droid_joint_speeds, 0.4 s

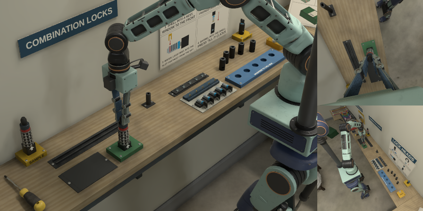R joints -64 41 -19 84 15 57 132, 377 442 142, -1 0 -100, -100 0 1, 17. Torso joints 418. Base. Camera -614 1270 1154, 57 -56 -60, -71 -71 0

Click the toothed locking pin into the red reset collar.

[-0.02, -0.09, -0.02, 0.01, -0.02, 0.05, 0.01, 0.68, 0.000, 0.000, 0.000, 0.000]
